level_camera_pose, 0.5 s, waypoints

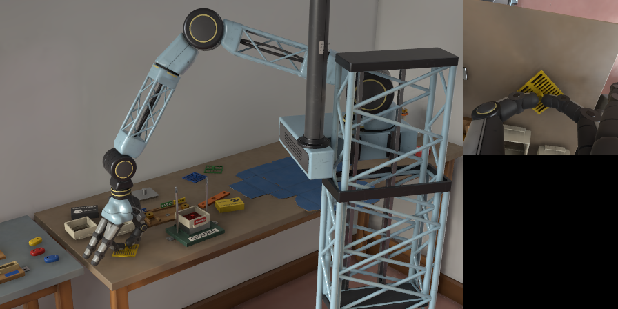R -332 1063 1852, 0 100 1, -74 0 -68, 4, tips 0 -16 158, 30 125 157, 0 12 160, -30 117 164. Base. Camera 1078, 0 38 93, 100 0 0
R417766713500600501426500432004t500500500i500500500m500500500r500500500 B500500500

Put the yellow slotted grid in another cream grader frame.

R412753717500600501432500426000t500505498m500493497r500504497
